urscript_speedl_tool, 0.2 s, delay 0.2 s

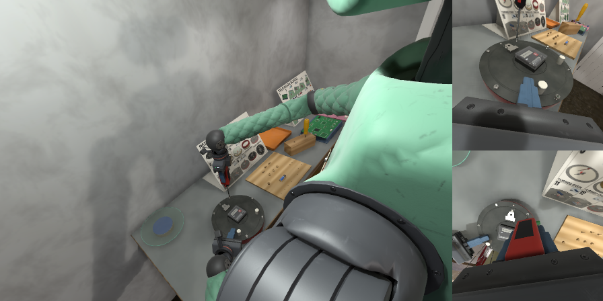R -119 690 714, 0 100 0, 22 0 98, 42. L -105 835 513, 20 40 90, 98 0 -22, 0. Base. Camera 888, -10 60 79, 99 16 0

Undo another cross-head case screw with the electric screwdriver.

speedl(in_tool([0.001, -0.002, 0.000, 0.00, 0.00, 0.00]), a=5) # right
rq_move(181) # right
speedl(in_tool([0.000, 0.000, 0.000, 0.00, 0.00, 0.00]), a=5) # left
rq_move(255) # left
set_base([0.000, 0.000, 0.00])
